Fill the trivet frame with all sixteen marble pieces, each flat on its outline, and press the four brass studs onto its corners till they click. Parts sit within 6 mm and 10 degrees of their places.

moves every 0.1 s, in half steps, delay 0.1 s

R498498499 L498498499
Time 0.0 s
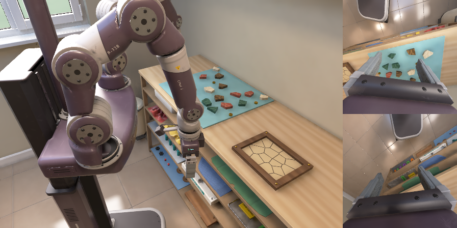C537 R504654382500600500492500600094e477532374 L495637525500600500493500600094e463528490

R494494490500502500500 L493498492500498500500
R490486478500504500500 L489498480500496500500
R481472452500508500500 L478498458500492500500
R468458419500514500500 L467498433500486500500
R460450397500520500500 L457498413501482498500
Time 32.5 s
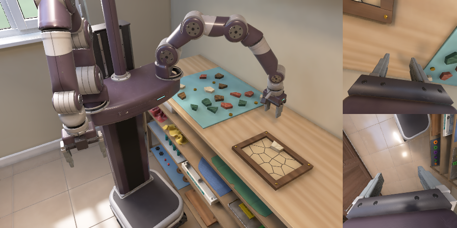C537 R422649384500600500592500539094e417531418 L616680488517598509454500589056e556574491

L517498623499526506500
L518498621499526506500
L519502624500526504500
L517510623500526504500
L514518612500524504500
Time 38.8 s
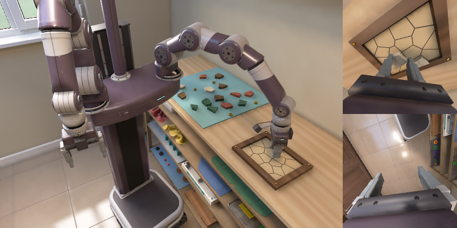C537 R422649383500600500592500539094e417530418 L597686417510599499520499598039e548585451

hold
hold
hold
hold
hold
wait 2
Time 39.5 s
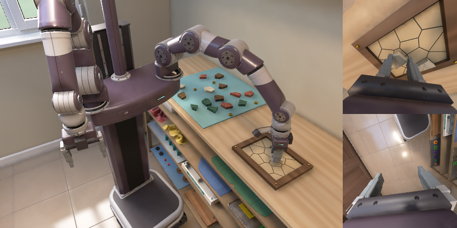C537 R421649383500600500592500539094e417530418 L597688416511599498520500598039e548586451

hold
L499498502
L499502502
L501506503
L501508503
L499510502
L499508502
L499508502
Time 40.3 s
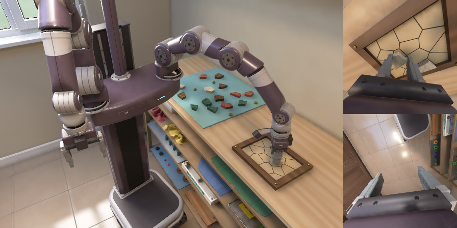C537 R422649383500600500592500539094e417530418 L597690417510599498520500598039e548589450

L499510502
L497510501
L497508501
L499506502
L499504502
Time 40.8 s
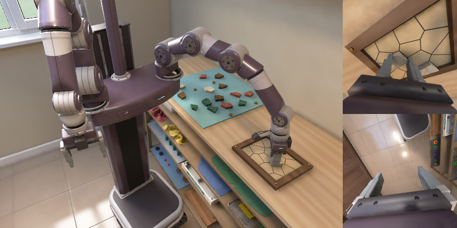C537 R422649383500600500592500539094e417530418 L597693417511599498520500598039e549591450

hold
hold
L499500502500500500514
L499500502500500500505
hold
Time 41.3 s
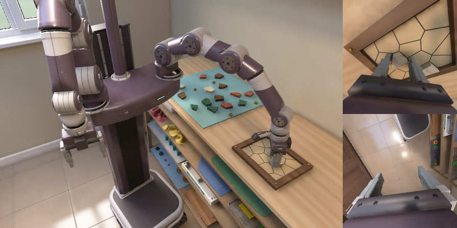C537 R421649383500600500592500539094e417531418 L598694417510599498520500598049e549591450

L497488501
L496472502500500500515
L498456512499506502500
L500446528499514502500
L503450559502528501500
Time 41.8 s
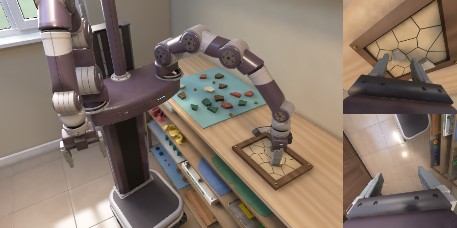C537 R421649383500600500592500539094e417530418 L598686419510599497525500597059e548583453

L505460593502542501500
L507476612502550504500
L508490624502556504500
L508498627502558504500
L506500628503558502500
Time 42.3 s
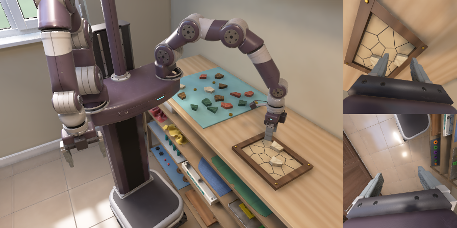C537 R421649384500600500592500539094e417531418 L599680448506600494566500575059e551572470

L507500626503558502500
L506498628505560503500
L507498628505560503500
L507500628504558500500
L507500628504558500500
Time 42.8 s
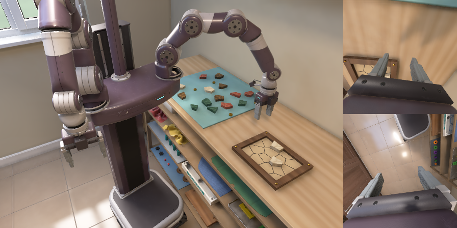C537 R422649384500600500592500539094e417531418 L601680482502600494596500528059e554570490

L506498628504558500500
L507498628504558500500
L507498628505558499500
L507500628505558499500
L507500628505558499500
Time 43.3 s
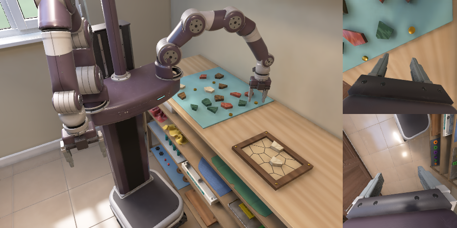C537 R422649384500600500592500539094e417531418 L603680516499600497597500475059e555572509

L507506628505560499500
L509514625504558498500
L507522605504548498500
L503526580504536498500
L502522549504522498500
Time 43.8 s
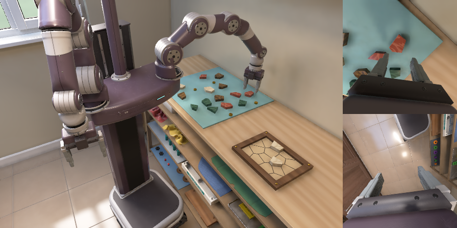C537 R422649384500600500592500539094e417531418 L605686547499600499573500432059e556582524

L501516523503510499500
hold
hold
L498498499501500498500
L498500499
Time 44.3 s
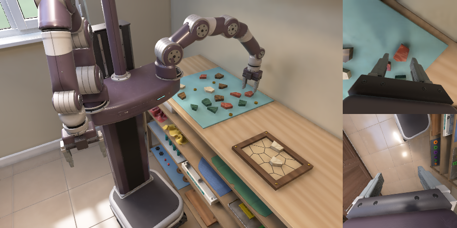C537 R422649384500600500592500539094e417531418 L605687548500600500571500430059e556585526

hold
hold
hold
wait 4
L499506497
L501514498500498500500
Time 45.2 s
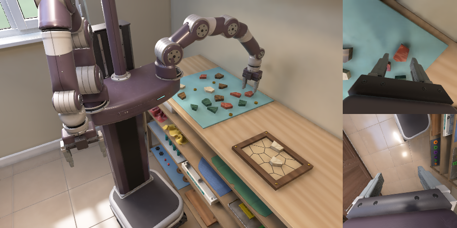C537 R422649384500600500592500539094e417531418 L605688548500600500571500430059e556585526

L501520498
L500522500
L498518499
L500510500
L500504500
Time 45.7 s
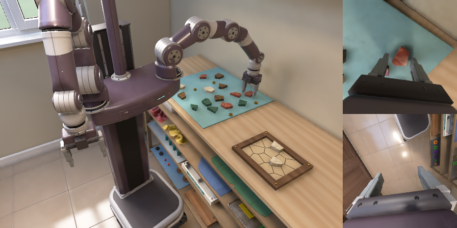C537 R422649384500600500592500539094e417531418 L605694548500600500572500430059e557590526

hold
hold
L498498499500500500479
hold
hold
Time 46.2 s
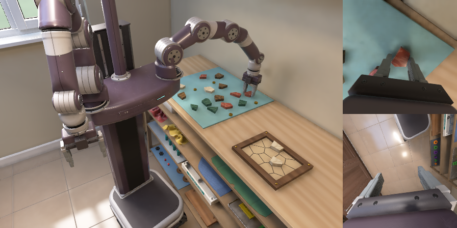C537 R422649384500600500592500539094e417531418 L606694548500600500572500430042e557590526

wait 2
L497498501500500500495
hold
L498494499
L498490499
L497482498
L495474497
L487472495
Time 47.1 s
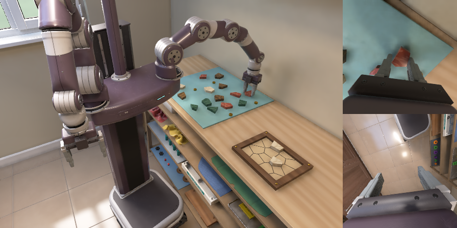C537 R422649384500600500592500539094e417531418 L605692548500600500572500430042e557587526

L480476491
L476486489
L481492489
L488496493
hold
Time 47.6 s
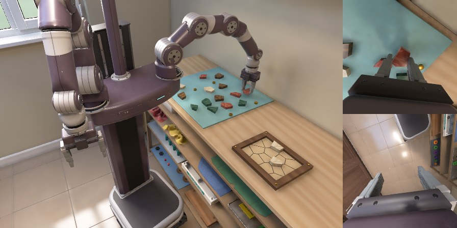C537 R421649384500600500592500539094e417531418 L601688546500600500572500430042e555582525

hold
L497490485500496500500
L493480464501490498500
L490472430500478500500
L488468396500468500500
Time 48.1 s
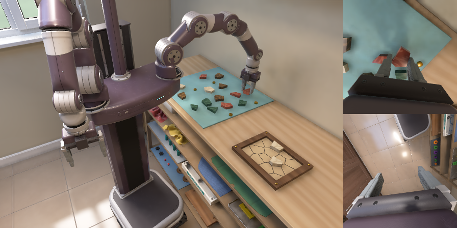C537 R422649384500600500592500539094e417531418 L600685540500600500576500435042e554576520

L487472377500462500500
L487478370497458501500
L486488368497456501500
L486496368497458501500
L485498369497458501500
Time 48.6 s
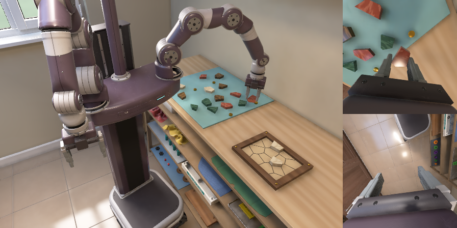C537 R422649384500600500592500539094e417531418 L598680507500600501594500467042e553568500

L486498368497458501500
L486498368497458501500
L484498367497458501500
L485498365498458499500
L487498369498458499500
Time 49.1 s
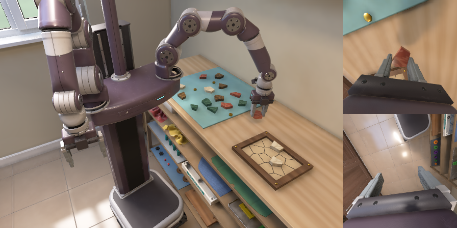C537 R422649384500600500592500539094e417530418 L595680471500600501600500506042e551568479

L486498368497458501500
L486500368497458501500
L485508369498458499500
L487516373498458499500
L489522395497466501500
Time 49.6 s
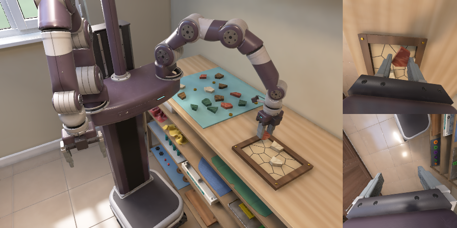C537 R422649383500600500592500539094e417530418 L592682436500600501590499544042e548576459

L492526422497474501500
L495522456498486499500
L497514485
L498506499498498499500
L499502502
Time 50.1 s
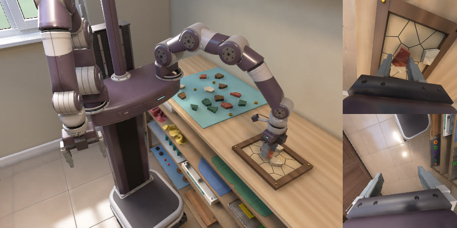C537 R422649383500600500592500539094e417530418 L591687421500600500582500558042e548584453

hold
hold
hold
hold
hold
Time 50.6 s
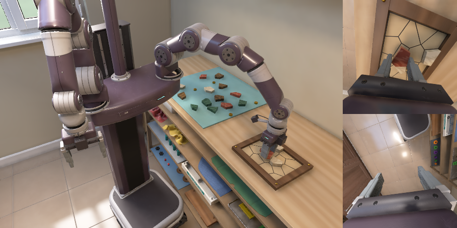C537 R421649383500600500592500539094e417530418 L591688421500600500581500558042e548584453

L500498504
hold
hold
L497496501
hold
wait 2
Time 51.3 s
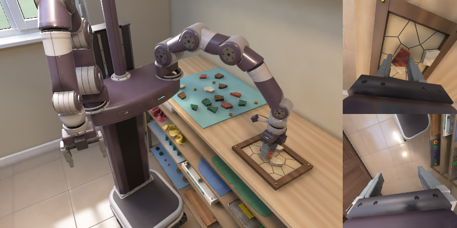C537 R422649383500600500592500539094e417530418 L591688422500600500581500558042e548584453

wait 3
L499500502
L500504500
L500506500
L497508501
L497510501
L499510502
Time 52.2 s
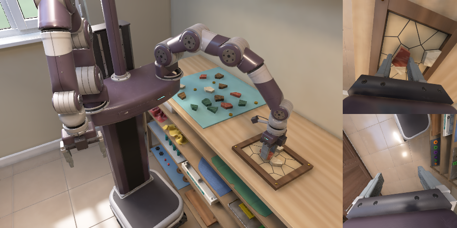C537 R422649383500600500592500539094e417530418 L591690422500600500581500558042e548586452

L499508502
L499508502
L500508500
L500508500
L499506502
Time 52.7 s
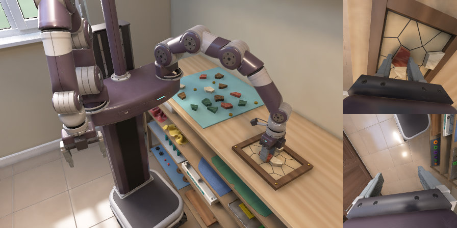C537 R421649383500600500592500539094e417530418 L591693422500600500581500558042e549588452

hold
L499498502
hold
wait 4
L497498501500500500514
L497498501500500500505
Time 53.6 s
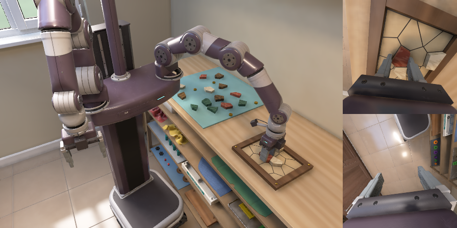C537 R421649383500600500592500539094e417530418 L591693422500600500581500558056e549589452

L499494502
L499484502
L497470505500500500527
L496454516
L495446536
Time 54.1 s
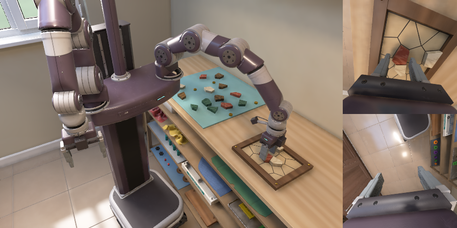C537 R422649383500600500592500539094e417530418 L591687423500600500581500558074e548583453

L493454569
L489466600500500500500
L486482617500498500500
L486494626
L485500627502498501500
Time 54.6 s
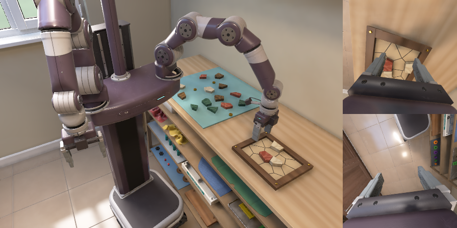C537 R421649384500600500592500539094e417531418 L588680449501600499581500559074e547568468

L486500626
L485500627
L485500627502498501500
L486498626
L487498628
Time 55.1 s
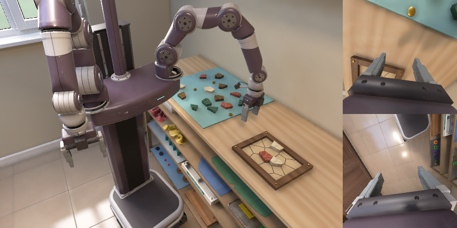C537 R422649384500600500592500539094e417531418 L584680482500600499580500560074e547563488

L485500627503498499500
L485500627
L485498627
L485498627503498502500
L486500626
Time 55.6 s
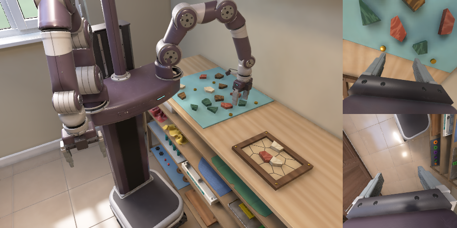C537 R421649384500600500592500539094e417531418 L580680516500600499579500561074e545562508

L487500628502498501500
L488498627
L485498627
L486498626503498499500
L486498626
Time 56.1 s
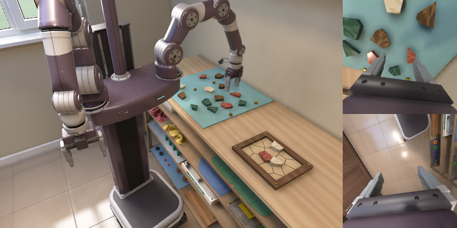C537 R421649384500600500592500539094e417531418 L577680550500600498578501562074e542565529

L486498626504498500500
L488498627
L488498627
L486500626502498501500
L485508627
